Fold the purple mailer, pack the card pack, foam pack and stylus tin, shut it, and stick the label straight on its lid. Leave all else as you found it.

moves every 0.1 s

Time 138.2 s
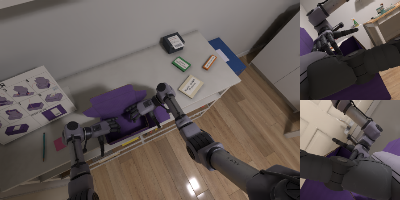C565 R485701313462588474418454465071t617496554i523579626m505584623r486581621l459610597e550646267 L448711294538592506418536456071t620504540i524420626m505416623r486417621l458388596e446645219

R515463505501501498500t500498499
R529478509504501496500
R542492513506502494500
R548501515506502493500
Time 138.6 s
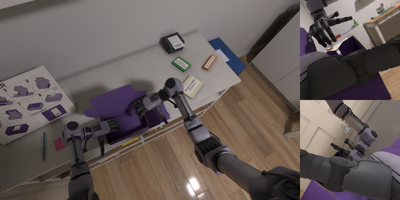C565 R497691317467592480415461464070t618497555i523579626m505584623r486581621l459610597e559648264 L448711294538592506418536456071t620504540i524420626m505416623r486417621l458388596e447645219

R549502516506502493500
R545502515506502494500
R536502512506502495500
R522501507 Lm500501501
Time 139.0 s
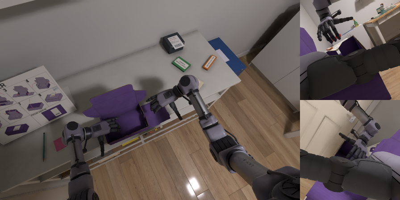C565 R516692324475596490411473464070t618497555i523579626m505584623r486581621l459610597e573647265 L448711294538592506418536456071t620504540i524420626m505416623r486417621l458388596e446645219

R508501502501500498500
R500501499500500499500
hold
hold
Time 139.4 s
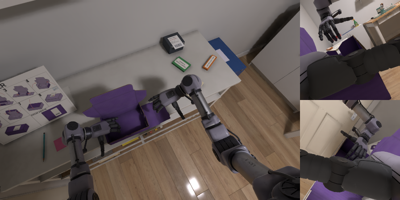C565 R518692325476597491410474464070t617496554i523579626m505584623r486581621l459610597e575647265 L448711294537593506418536456071t620504540i524420626m505416623r486417621l458387596e447645219

Rt501512503i501511500m500504501r500501500
R501500500t497543511i503530495m500519502r499511501l500502499
Rt479576517i505548483m500544496r497533497l499505496
Rt450586517i505545478m500552487r495551485l499506495
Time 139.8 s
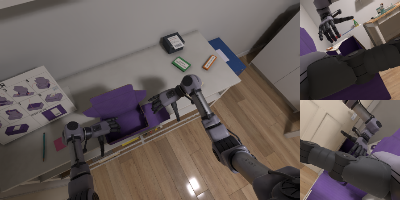C565 R518692325476597490410474464061t618523561i525600624m505597626r486588622l458611597e575647265 L448711294537593506418536456071t620504540i524420626m505416623r486417621l458387595e447645219

Rt446564511i504532478m500541482r496545480l498508492
Rt460534503m500521486r498524485
Ri501507492m500510491r499510491l499505495
Rt490505500m500507493r499507493l499503496
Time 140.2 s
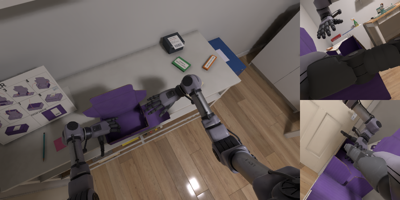C565 R518692325476597490410474464029t564600574i530641599m505647608r481638604l456620588e575647265 L448711294537593506418536456071t620504540i524420626m505416623r486417621l458387595e447645219

R499500501t493503500m500505495
R491500505l500502498
R484500509l500502498
R486499512
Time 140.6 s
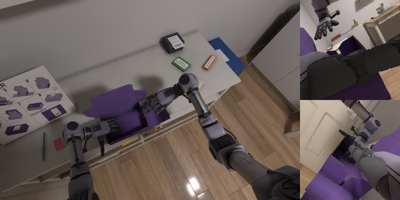C565 R515692326476597490410474464029t556604574i530643597m505653602r480644598l456621587e570647267 L448711294537593506418536456071t620504540i524420626m505416623r486417621l458387595e446645219

R492499512l500501498
R495500512l500501498
R496500511l500500499
R498500507
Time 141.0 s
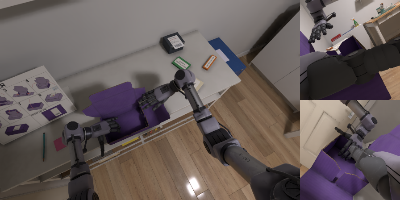C565 R511692332476597490411474464029t556604574i530643597m505653602r480645598l456621587e566644272 L448711294537593506418536456071t620503540i524419626m505416623r486417621l458387595e447645219

R503502502
R514506499
R525510497
R534514495l500502496
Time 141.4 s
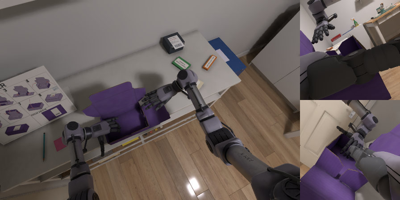C565 R516694332476597491411474464029t556604574i530643597m505653602r480645598l456620588e570644272 L448711294537593506418536456071t620504540i524419626m505416623r486417621l458387595e447645219

R537517495
R531527495l499502497
R518534495
R503535494
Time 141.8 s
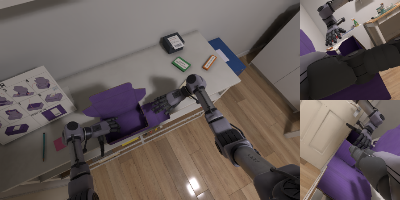C565 R528705330476597490411474464029t556604574i530643597m505653602r480645598l456620588e577644271 L448711294537593507418536456071t620504540i524419626m505416623r486417621l458387595e446645219

R491529494
R483517493
R480505492
R480501491
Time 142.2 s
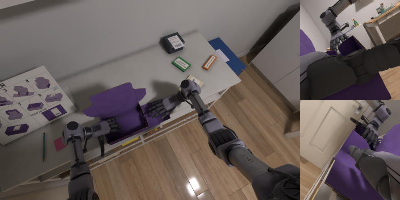C565 R524713327476597490411474464029t556604574i530643597m505653602r480645598l456620588e570645270 L448711294537593506418536456071t620504540i524419626m505416623r486417621l458387595e447645219

R480501490
R480501490
R484500491500501500500
R506499493500505500500
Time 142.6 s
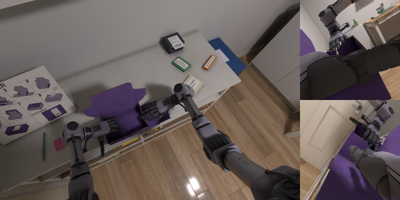C565 R514713323476597491410474464029t556604574i530643597m505653602r480645598l456620588e566648266 L448711294537593506418536456071t620504540i524419626m505416623r486417621l458387595e447645219

R529498495500509500500
R542497494500512500500
R543497490500514500500
R533499480500516500500
